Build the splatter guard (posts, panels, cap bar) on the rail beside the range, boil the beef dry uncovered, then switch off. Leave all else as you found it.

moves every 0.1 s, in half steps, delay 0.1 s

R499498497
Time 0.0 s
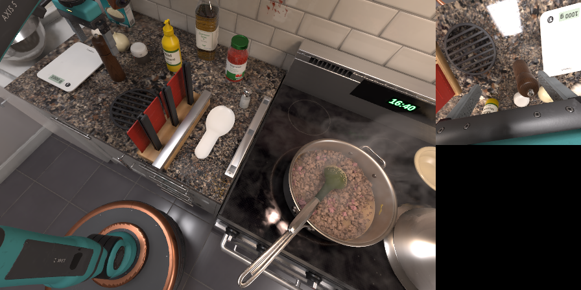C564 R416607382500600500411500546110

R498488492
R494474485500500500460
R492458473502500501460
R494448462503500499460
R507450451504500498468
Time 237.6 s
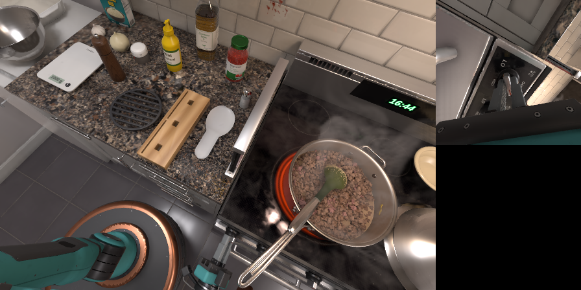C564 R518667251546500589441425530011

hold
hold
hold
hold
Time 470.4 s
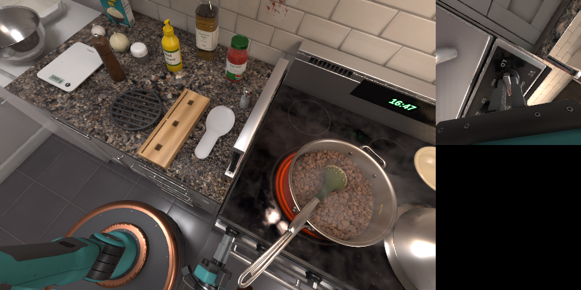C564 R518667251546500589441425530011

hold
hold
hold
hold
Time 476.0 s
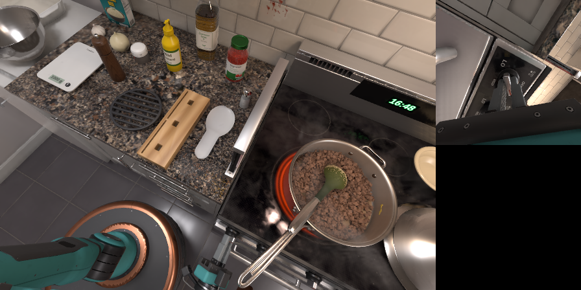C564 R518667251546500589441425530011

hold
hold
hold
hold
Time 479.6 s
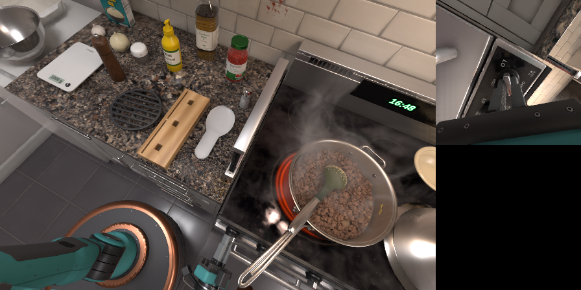C564 R518667251546500589441425530011

hold
hold
hold
hold
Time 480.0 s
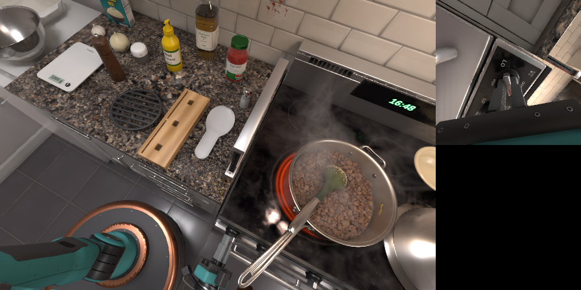C564 R518667251546500589441425530011

hold
hold
hold
hold
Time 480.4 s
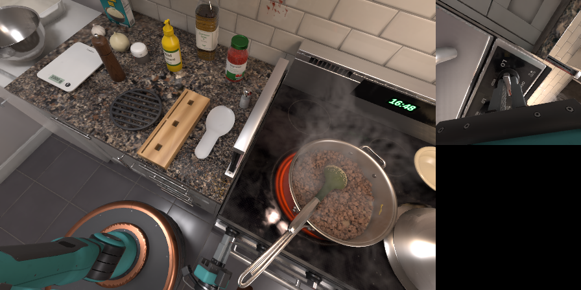C564 R518667251546500589441425530011

hold
hold
hold
hold
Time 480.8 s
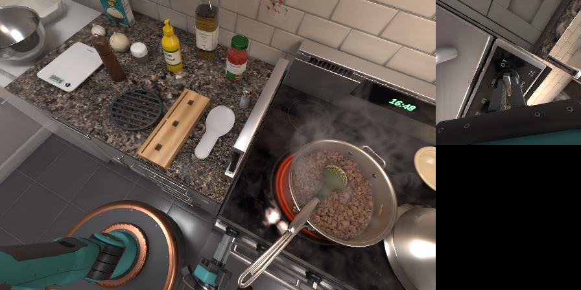C564 R518667251546500589441425530011

hold
hold
hold
hold
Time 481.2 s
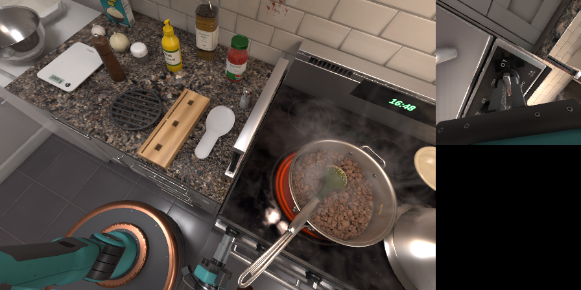C564 R518667251546500589441425530011

hold
hold
hold
hold
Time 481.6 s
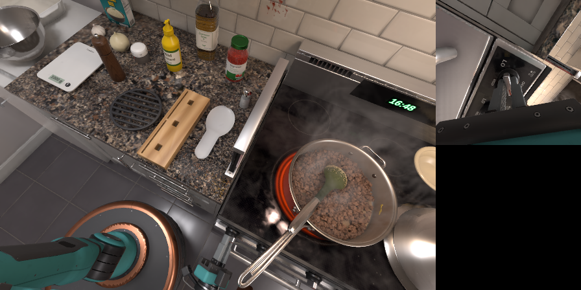C564 R518667251546500589441425530011

hold
hold
hold
hold
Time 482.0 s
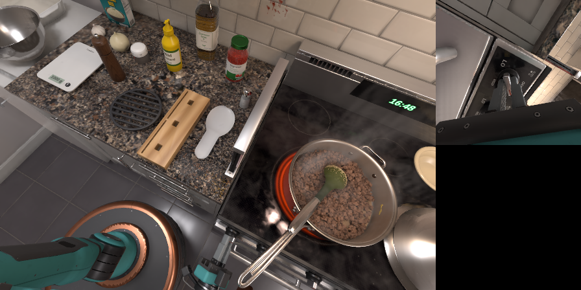C564 R518667251546500589441425530011

hold
hold
hold
hold
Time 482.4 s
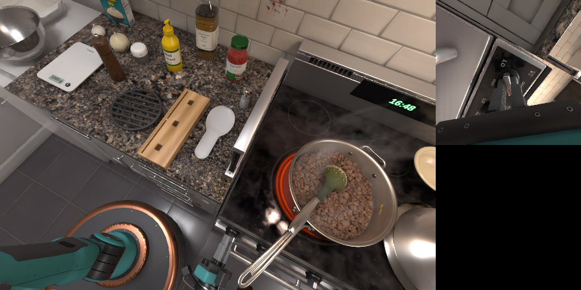C564 R518667251546500589441425530011

hold
hold
hold
hold
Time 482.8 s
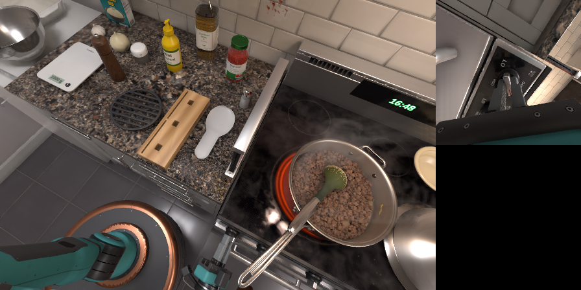C564 R518667251546500589441425530011

hold
hold
hold
hold
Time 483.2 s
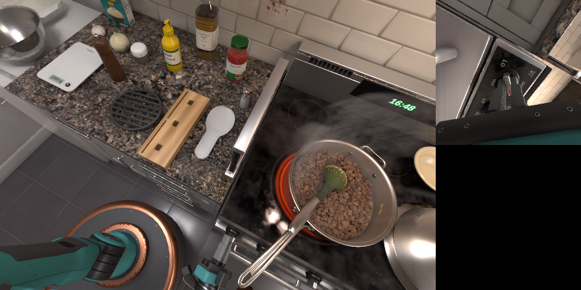C564 R518667251546500589441425530011

hold
hold
hold
hold
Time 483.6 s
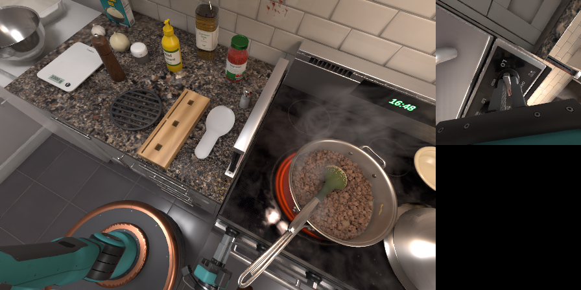C564 R518667251546500589441425530011

hold
hold
hold
hold
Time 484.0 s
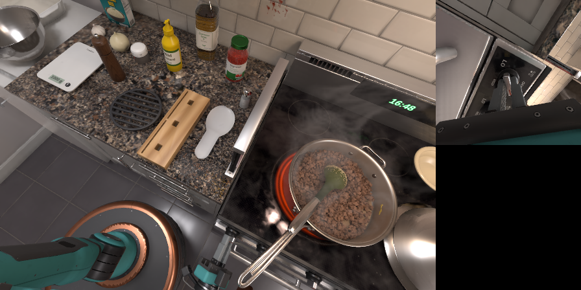C564 R518667251546500589441425530011

hold
hold
hold
hold
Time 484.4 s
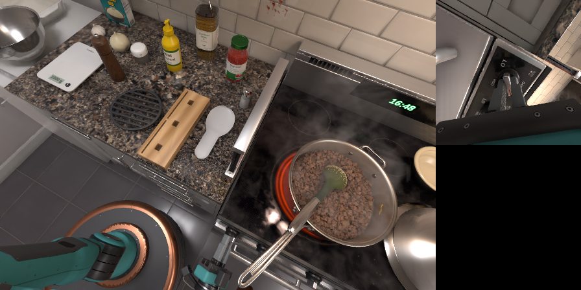C564 R518667251546500589441425530011

hold
hold
hold
hold
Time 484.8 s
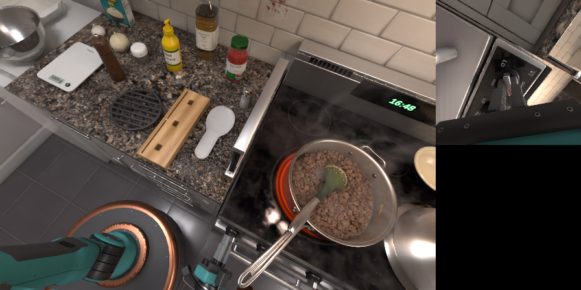C564 R518667251546500589441425530011

hold
hold
hold
hold
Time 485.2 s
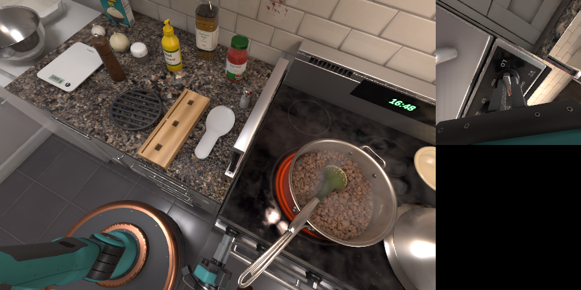C564 R518667251546500589441425530011

hold
hold
hold
hold
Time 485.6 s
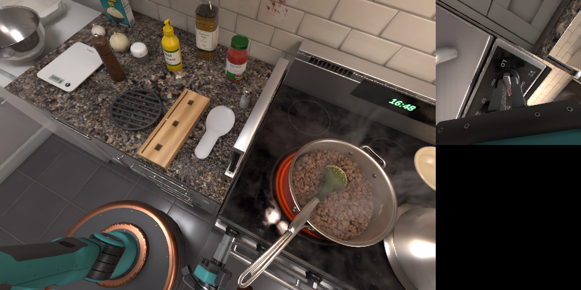C564 R518667251546500589441425530011

hold
hold
hold
hold
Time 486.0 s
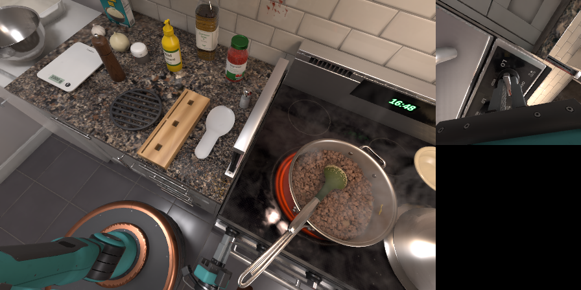C564 R518667251546500589441425530011

hold
hold
hold
hold
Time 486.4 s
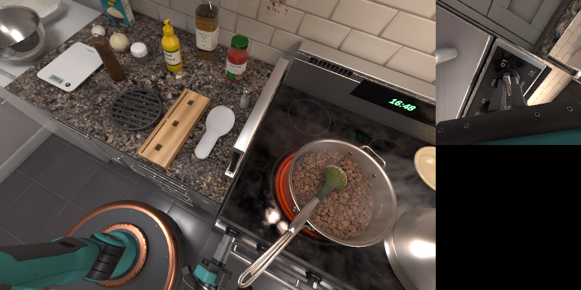C564 R518667251546500589441425530011

hold
hold
hold
hold
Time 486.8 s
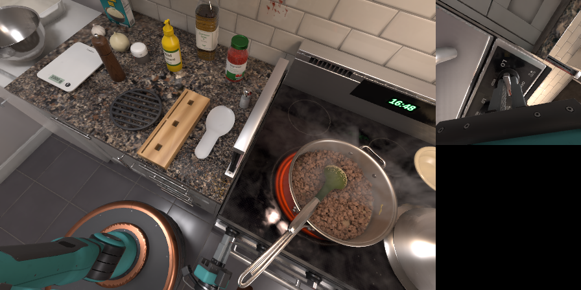C564 R518667251546500589441425530011

hold
hold
hold
hold
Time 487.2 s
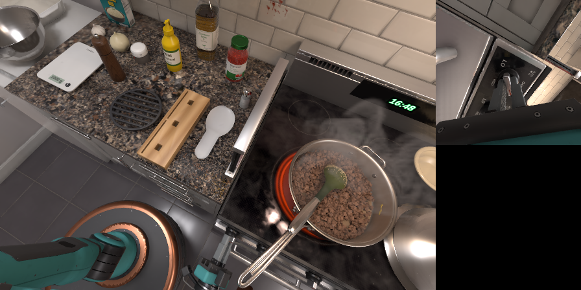C564 R518667251546500589441425530011

hold
hold
hold
hold
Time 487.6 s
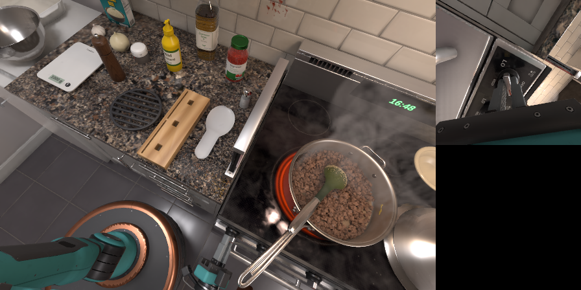C564 R518667251546500589441425530011

hold
hold
hold
hold
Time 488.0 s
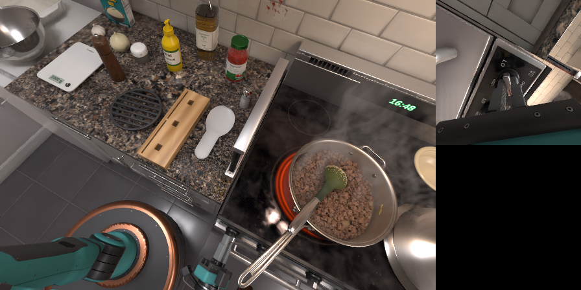C564 R518667251546500589441425530011

hold
hold
hold
hold
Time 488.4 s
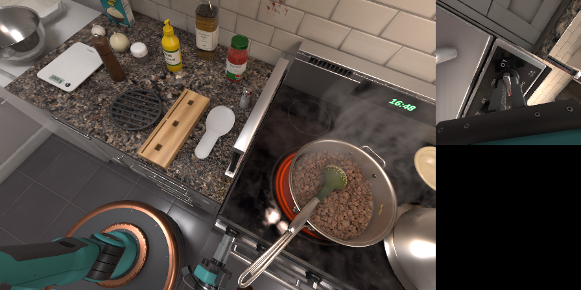C564 R518667251546500589441425530011

hold
hold
hold
hold
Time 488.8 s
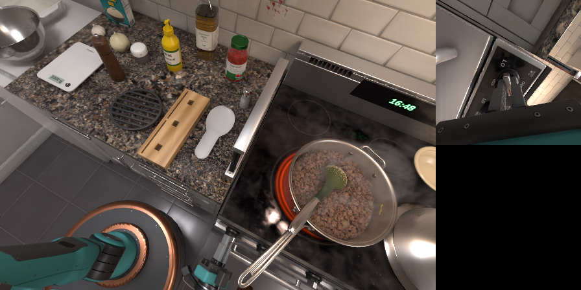C564 R518667251546500589441425530011

hold
hold
hold
hold
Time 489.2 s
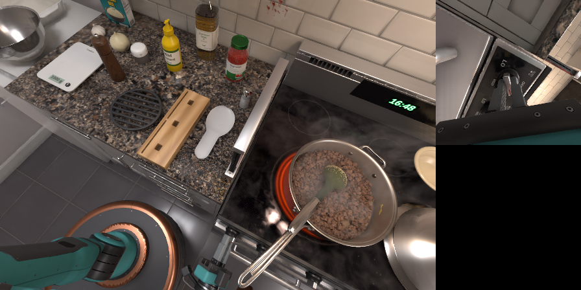C564 R518667251546500589441425530011

hold
hold
hold
hold
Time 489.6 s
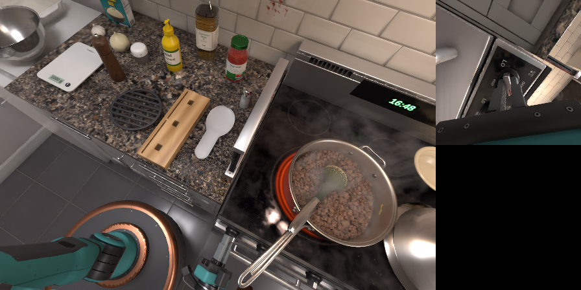C564 R518667251546500589441425530011

hold
hold
hold
hold
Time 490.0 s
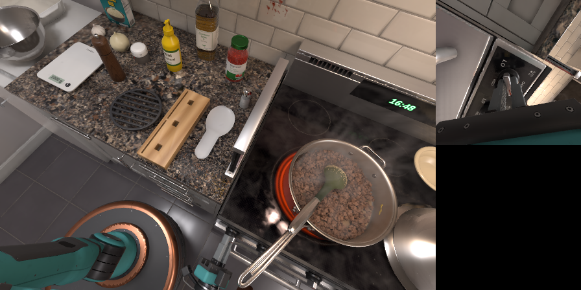C564 R518667251546500589441425530011

hold
hold
hold
hold
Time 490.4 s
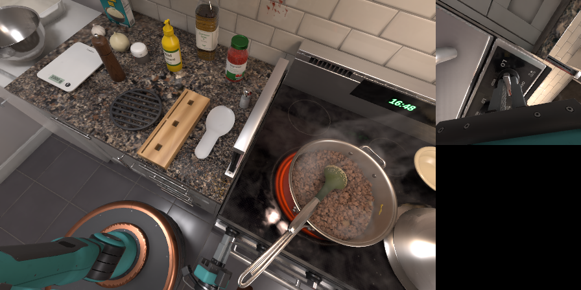C564 R518667251546500589441425530011

hold
hold
hold
hold
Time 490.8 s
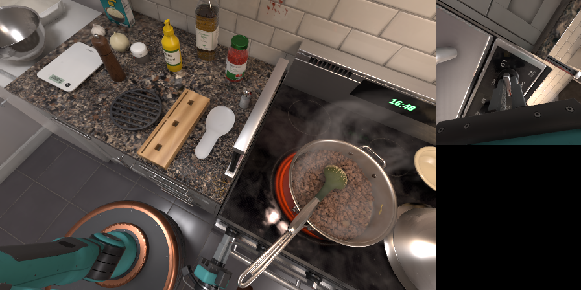C564 R518667251546500589441425530011

hold
hold
hold
hold
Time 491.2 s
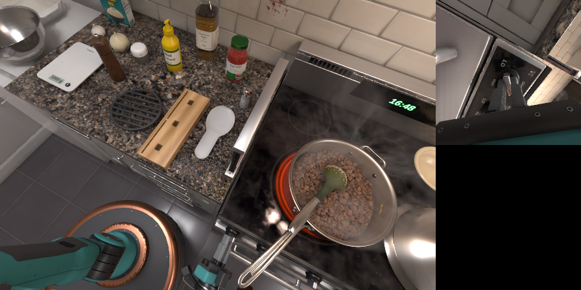C564 R518667251546500589441425530011

hold
hold
hold
hold
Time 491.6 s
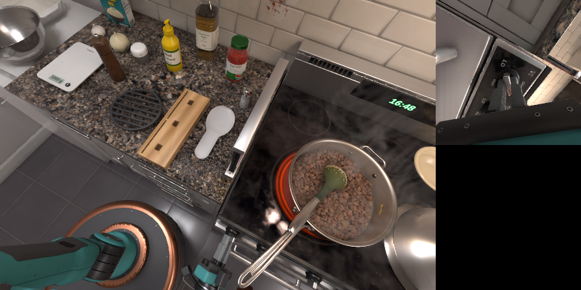C564 R518667251546500589441425530011

hold
hold
hold
hold
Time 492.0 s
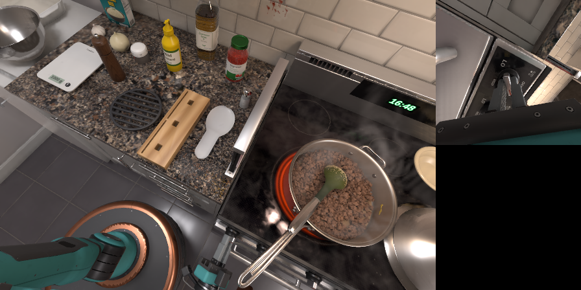C564 R518667251546500589441425530011

hold
hold
hold
hold
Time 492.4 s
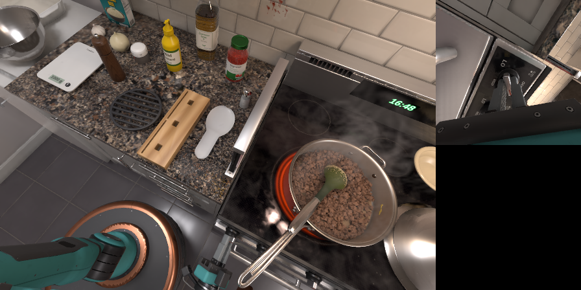C564 R518667251546500589441425530011

hold
hold
hold
hold
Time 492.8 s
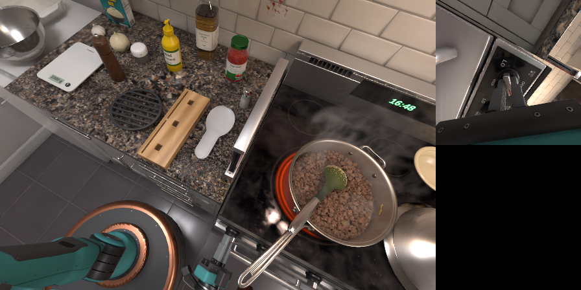C564 R518667251546500589441425530011

hold
hold
hold
hold
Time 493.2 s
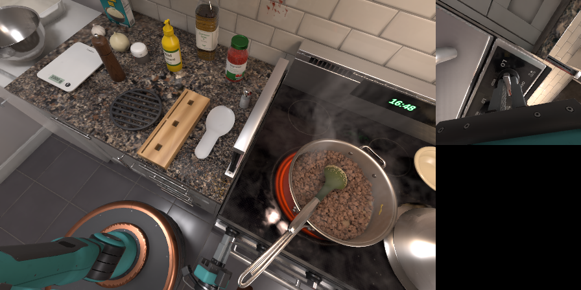C564 R518667251546500589441425530011

hold
hold
hold
hold
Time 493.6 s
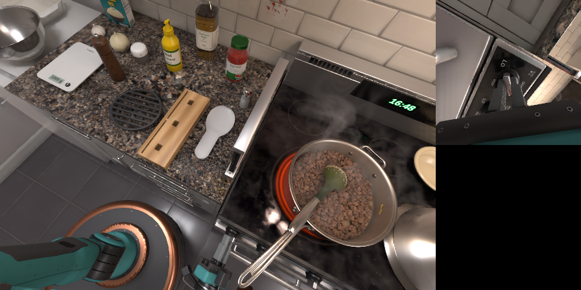C564 R518667251546500589441425530011

hold
hold
hold
hold
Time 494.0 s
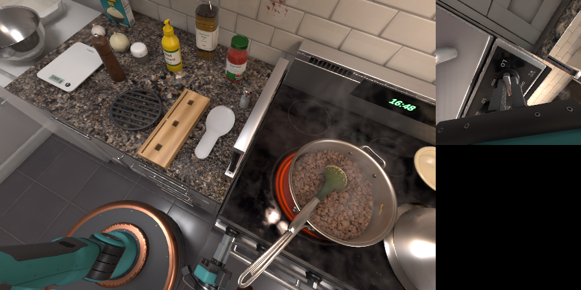C564 R518667251546500589441425530011

hold
hold
hold
hold
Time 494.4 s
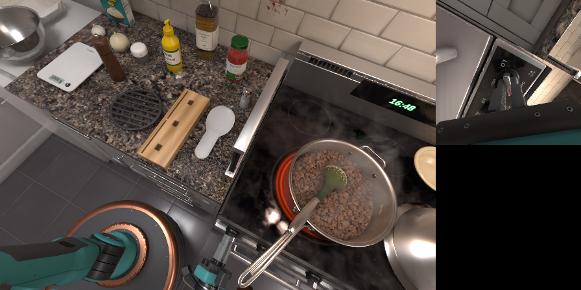C564 R518667251546500589441425530011

hold
hold
hold
hold
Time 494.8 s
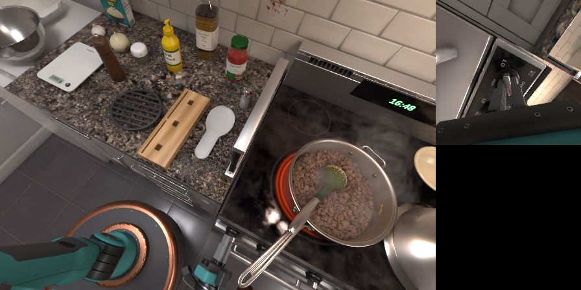C564 R518667251546500589441425530011

hold
hold
hold
hold
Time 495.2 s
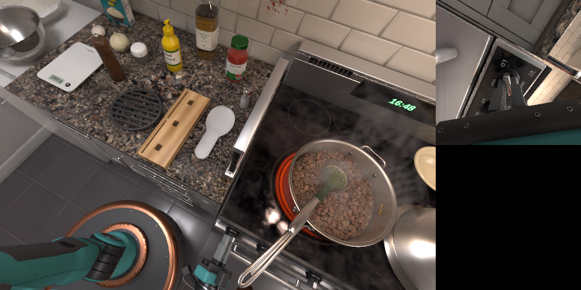C564 R518667251546500589441425530011

hold
hold
hold
hold
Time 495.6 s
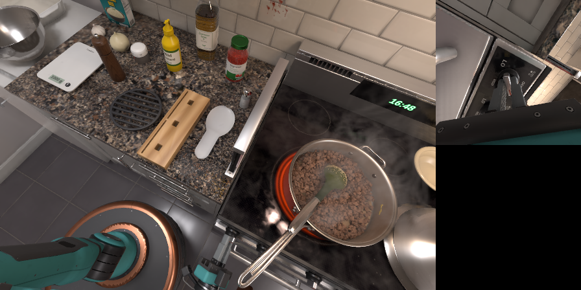C564 R518667251546500589441425530011

hold
hold
hold
hold
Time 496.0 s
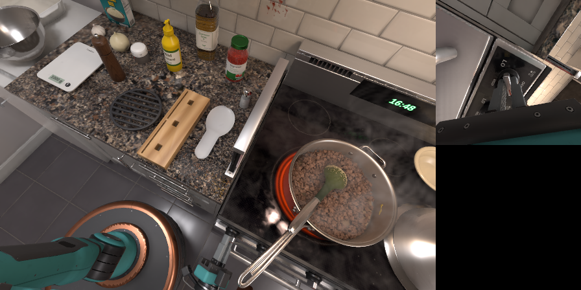C564 R518667251546500589441425530011

hold
hold
hold
hold
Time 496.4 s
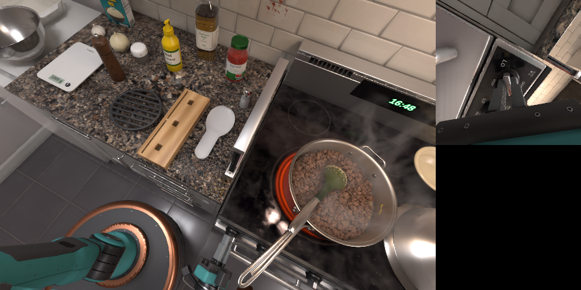C564 R518667251546500589441425530011

hold
hold
hold
hold
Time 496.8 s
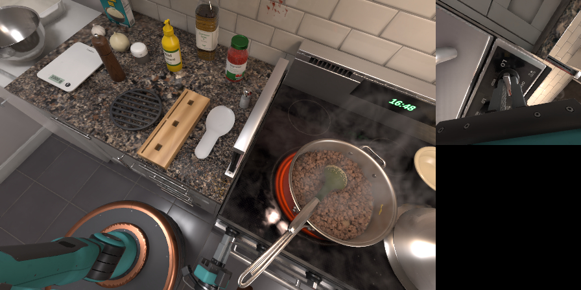C564 R518667251546500589441425530011

hold
hold
hold
hold
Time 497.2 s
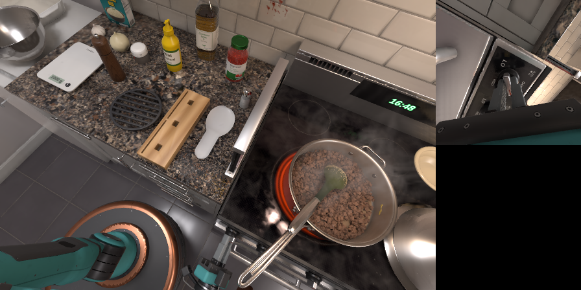C564 R518667251546500589441425530011

hold
hold
hold
hold
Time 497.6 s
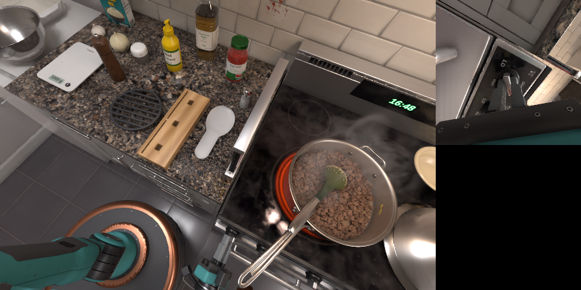C564 R518667251546500589441425530011

hold
hold
hold
hold
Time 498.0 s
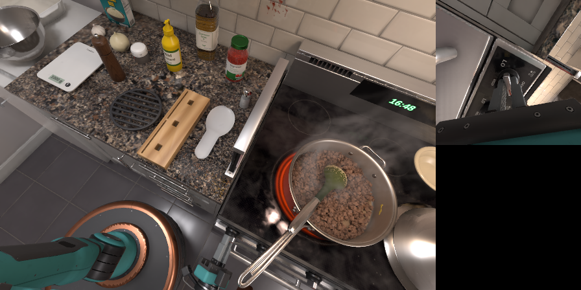C564 R518667251546500589441425530011

hold
hold
hold
hold
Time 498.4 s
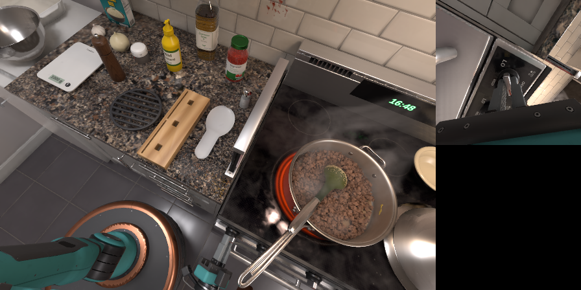C564 R518667251546500589441425530011

hold
hold
hold
hold
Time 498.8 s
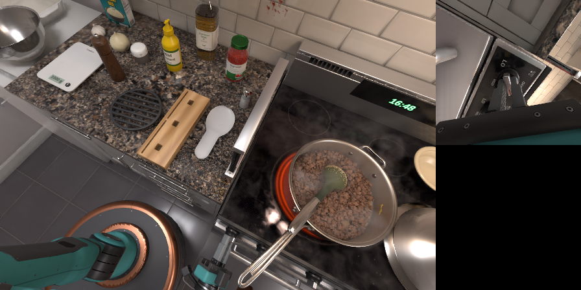C564 R518667251546500589441425530011

hold
hold
hold
hold
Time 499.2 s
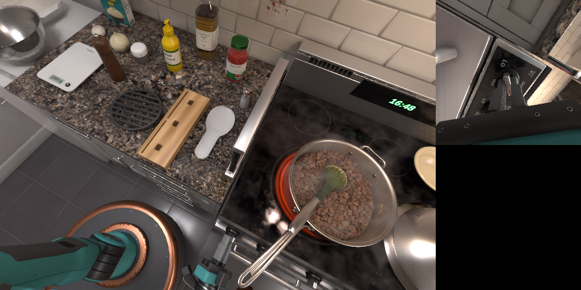C564 R518667251546500589441425530011

hold
hold
hold
hold
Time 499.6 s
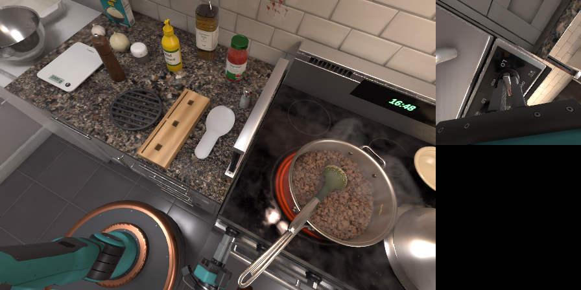C564 R518667251546500589441425530011

hold
hold
hold
hold
